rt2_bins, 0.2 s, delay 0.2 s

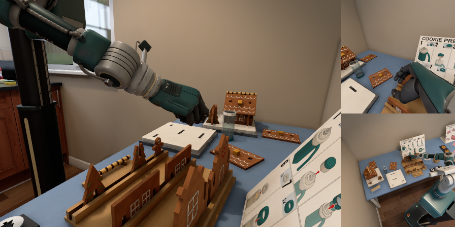R 613 -294 174, 21 60 -77, 97 -19 13, 21, tips 15 28 124, 24 65 125, 6 65 125, -10 40 66, -21 39 60. Base. Camera 622 -772 308, -12 96 -25, 99 13 2

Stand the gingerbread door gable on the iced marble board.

0 145 98 130 130 138 109 199 128 128 128 128 128 128 128 128 128 128 128 128 128 128 128 128 128 128
